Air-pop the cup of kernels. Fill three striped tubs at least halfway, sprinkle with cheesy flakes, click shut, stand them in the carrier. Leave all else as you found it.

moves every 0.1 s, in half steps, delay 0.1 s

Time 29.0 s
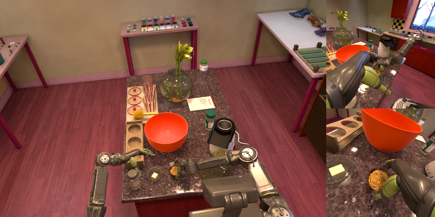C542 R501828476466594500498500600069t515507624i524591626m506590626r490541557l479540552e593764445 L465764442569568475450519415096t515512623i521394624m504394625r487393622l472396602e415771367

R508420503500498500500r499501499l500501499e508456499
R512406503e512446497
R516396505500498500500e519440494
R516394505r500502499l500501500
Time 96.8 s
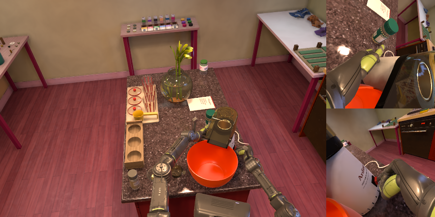C542 R597820507446554565578501563000t521544580i517550625m506544575r490540566l477539560e626799386 L563803519595533497517445418000t565404579i523420605m505414610r487422605l468431592e482772433

R471490502 L520498482m500504502
R473488501i501495498 L522498481m500505503
R476484503i501494498 Lm500506503
R478480502i501494498e493486510 Lm500507504
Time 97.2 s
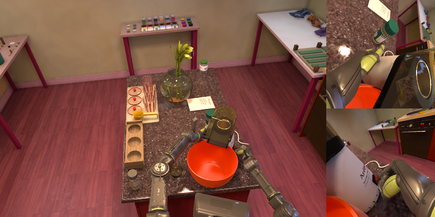C542 R596820507447555565578501562000t521544580i516554626m506544575r490540566l477539560e625800386 L563803519594533499518445418000t565404579i523420605m505412609r487422605l468431592e481771433

R480478502i502491497 L522500481m500508504
R482478501i502488497 L520500482m500509504
R484482500i502486496 L508500492m500509503
R485484500i503484496 L495498504
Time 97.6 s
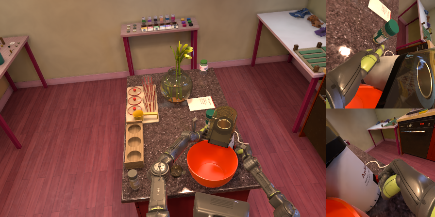C542 R596819507448555565578502562000t521544580i515559627m506544575r490540566l477539560e625798387 L563803519594533499518445418000t565404579i523420605m505414610r487422605l468431592e480771433

R495490497i503484495 L481498507m500506502
R505496495i502486496 L471496508
R520500490i502490496 L471498506m500501500
R537502485i501494497 L476500505m500496498
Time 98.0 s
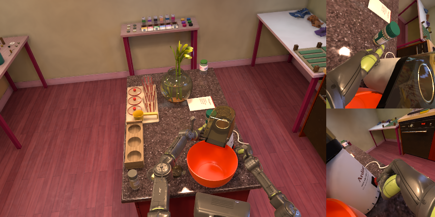C542 R597819507446554565577501563000t521543580i518544623m506544575r490540566l477539560e626798386 L559803522595532496516445418000t565404579i523420605m505421613r487422605l468431592e484772433

R552506477i500502501 L488498501m500495498
R554508472i499507503 L493498498
R538504479i499507503 L496496495
Lm500499500
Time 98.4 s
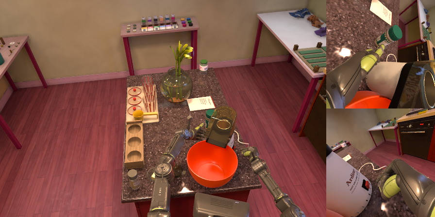C542 R606820503446554565577501564000t521543580i518544623m506544575r490540566l477539560e632799381 L556803524595532496515444418000t565404579i523420605m505417611r487422605l468431592e485772433

R497498497i499502501
hold
hold
hold
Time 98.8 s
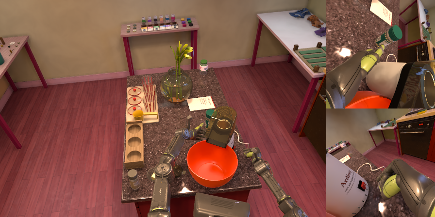C542 R608820502446553565577501564000t521544580i517547624m506544575r490540566l477539560e633799380 L556803524595532496516444418000t565404579i523420605m505416611r487422605l468431592e485772433

hold
R497496497
hold
hold
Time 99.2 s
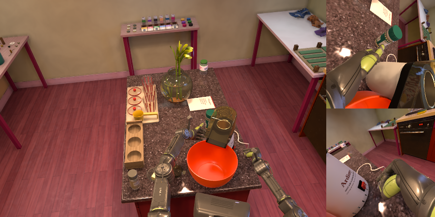C542 R608820502446553565577501564000t521544580i517547624m506544575r490540566l477539560e633799380 L556803524595532496516444418000t565404579i523420605m505416611r487422605l468431592e485772433

hold
R483498505e489496513 L504498491
R466496512e477496523 L509498487
R459496516e470498525 L508496485
R463494515 L506494486
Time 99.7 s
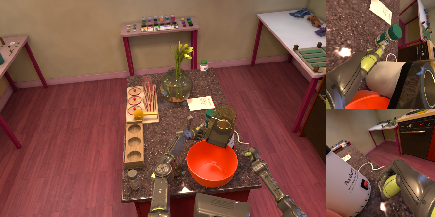C542 R604821503446553565577501564000t521544580i517547624m506544575r490540566l477539560e631799382 L557804523595532496516444418000t565404579i523420605m505416611r487422605l468431592e485773433

R470496511 L511496487
R477496507 L515496487
R485498504 L517496485
R484498502 L514496484
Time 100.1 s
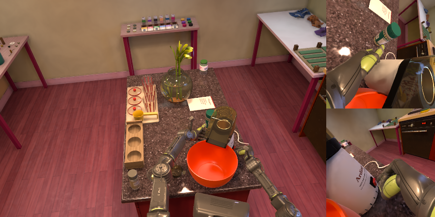C542 R598820507446553565577501564000t521544580i517547624m506544575r490540566l477539560e627799386 L559803521595532496516444418000t565404579i523420605m505416611r487422605l468431592e483772433

R482496501 L512496482
R473494501501500502500 L512496482
R471494502i500501500 L514498482
R469494502 L517498481
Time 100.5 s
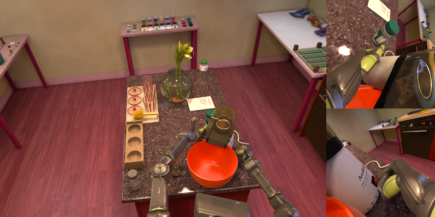C542 R596820507447554565578501563000t521544580i517549625m506544575r490540566l477539560e625799387 L562803519595533497517445418000t565404579i523420605m505414610r487422605l468431592e481772433

R470490504i500499500 L522498481m499504501
R472486504i500499500 L522498481m499505502
R474484503 L524498481m499506503
R476480503i501495498 Lm500507504
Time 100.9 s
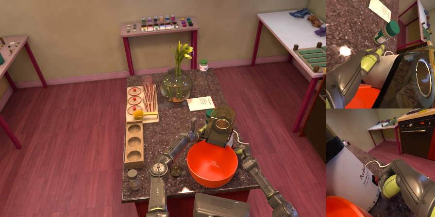C542 R594820507447554565578502562000t521544580i516553626m506544575r490540566l477539560e624799387 L561803519594533499518445418000t565404579i523420605m505412609r487422605l468431592e479772433

R478480502i501494498 Lm500508504
R480478502i502491498 L524498481m500508504
Ri502486496
Ri503484496 Lm500507504
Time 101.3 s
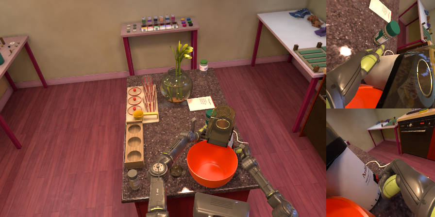C542 R594819508447555565579502562000t521544580i515561628m506544575r490540566l477539560e624799387 L561803519594533499518445418000t565404579i523420605m505414610r487422605l468431592e479771433

Ri503483495
R481486499i503482495
Ri503481494
Ri503481494
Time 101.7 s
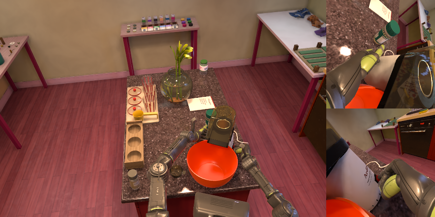C542 R594818508448554565579502562000t521544580i515559627m506544575r490540566l477539560e624798388 L561803519594533499518445418000t565404579i523420605m505416611r487422605l468431592e479771433

Ri503485494
Lm499502502
Lm499501502
Ri500493497
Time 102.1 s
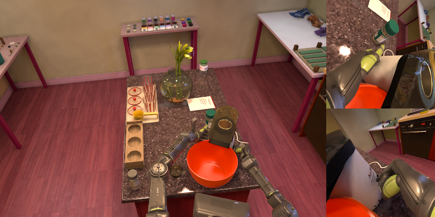C542 R593817508447554566578501562000t521544580i519545623m506544575r490540566l477539560e624798388 L562803518594533498518445418000t565404579i523420605m505419611r487422605l468431592e479772433

Ri499493497 Lm500500502
Ri499497499 Lm500500502
Ri500497499 Lm500500502
Rt500501500i501496498 Lm500500502
